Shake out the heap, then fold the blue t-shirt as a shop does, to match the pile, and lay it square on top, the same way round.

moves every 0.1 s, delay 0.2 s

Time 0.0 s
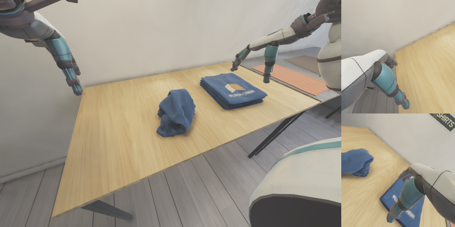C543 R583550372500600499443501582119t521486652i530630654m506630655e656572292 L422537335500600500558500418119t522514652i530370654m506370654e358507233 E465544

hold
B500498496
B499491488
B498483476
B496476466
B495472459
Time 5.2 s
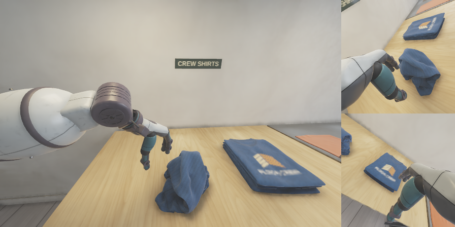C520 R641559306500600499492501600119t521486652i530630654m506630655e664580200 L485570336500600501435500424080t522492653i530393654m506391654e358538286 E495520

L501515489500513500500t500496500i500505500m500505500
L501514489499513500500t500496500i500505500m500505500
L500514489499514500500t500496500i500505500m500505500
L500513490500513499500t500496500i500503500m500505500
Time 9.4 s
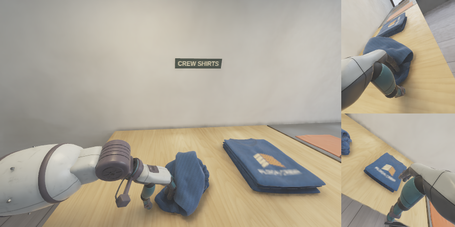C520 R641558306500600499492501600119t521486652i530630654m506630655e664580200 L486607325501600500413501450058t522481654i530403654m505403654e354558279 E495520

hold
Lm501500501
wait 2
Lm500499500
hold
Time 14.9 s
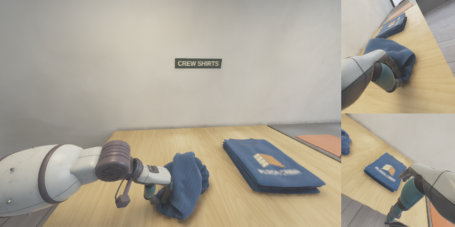C520 R641558306500600499492501600119t521486652i530630654m506630655e664580200 L486608325501600500413501450002t523449649i530430652m506424652e354559279 E495520

L500502500t501489496i499509498m500504500
L500502500
Lt502493498
Lm500503500
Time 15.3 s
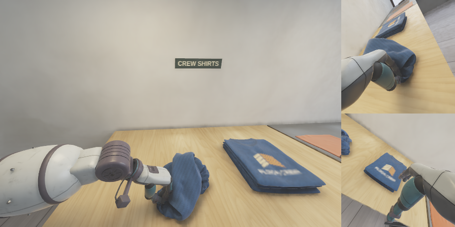C520 R641558306500600499492501600119t521486652i530630654m506630655e664580200 L486608325501600500413501450000t521444648i529432652m506429652e354559279 E495520

L499503500t502491497i500508497m500503499
Li500509497m500504499
L500502500t503488495i500511496
Lm501504499
Lt503487495m501504499
Li499511496
hold
Li499512496m500505498
Lt503486494
Li500512495
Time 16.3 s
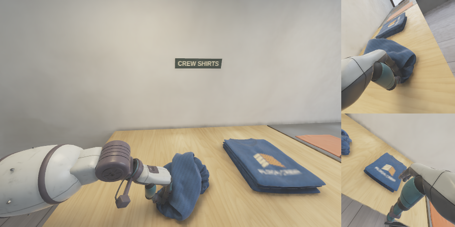C520 R641558306500600499492501600119t521486652i530630654m506630655e664580200 L486608325501600500413501450000t521445649i530433653m506431653e354559279 E495520

Lm500505498
Li500512495
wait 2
L499492500
L498481500
L498475500
L498474500
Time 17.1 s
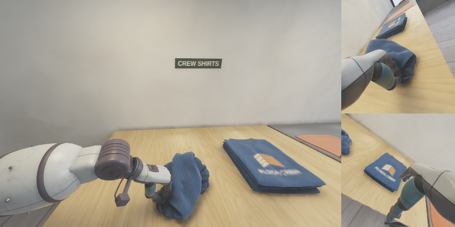C520 R641558306500600499492501600119t521486652i530630654m506630655e664580200 L486604325501600500413501450000t521445649i530433653m506431653e354557279 E495520

L499474500
L499474500e500484502
L498475501e500483502
L498475502
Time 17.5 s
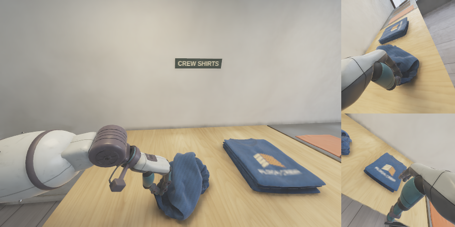C520 R641558306500600499492501600119t521486652i530630654m506630655e664580200 L485593325501600500413501450000t521445649i530433653m506431653e353551280 E495520

L499475502
L499474503
L498475503
L498475503
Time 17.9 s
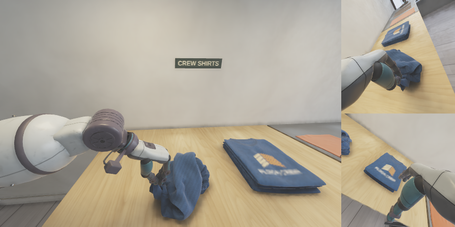C520 R641558306500600499492501600119t521486652i530630654m506630655e664580200 L485581325501600500413501450000t521445649i530433653m506431652e354545280 E495520

L498475504e502484502
L498475505
L498474505
L498477504
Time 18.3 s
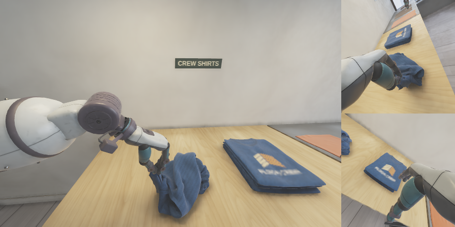C520 R641558306500600499492501600119t521486652i530630654m506630655e664580200 L484569328501600500413501450000t521445649i530433653m506431652e354540281 E495520

L499486503500500501500
hold
L500500500
hold
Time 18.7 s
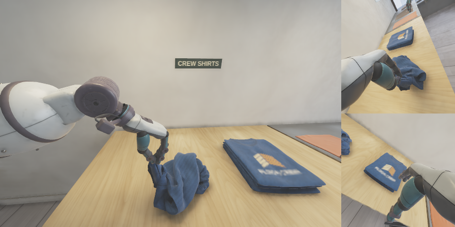C520 R641558306500600499492501600119t521486652i530630654m506630655e664580200 L483564328500600500413500450000t521445649i530433653m506431652e355537282 E495520

hold
R500499500 L500498500
R500495500e499498502 L500495500e502504502
R500490500e499496504 L500490500e504506503
R500486500e499492504 L500487500e504502502
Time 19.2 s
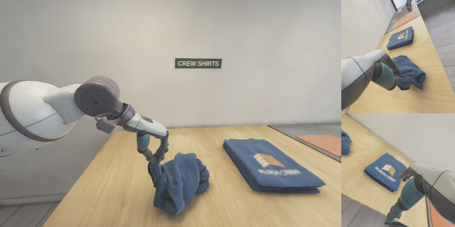C520 R641558306500600499492501600119t521486652i530630654m506630655e664581201 L483563329500600500413500450000t521445649i530433653m506431652e355539283 E495520

R500483499e500488503 L500483500e504497501
R500479499e500483503 L500478500e504492501
R500475500e501481504 L501475500e505489501
R500472500501500500500e501478506 L500472500e505487502
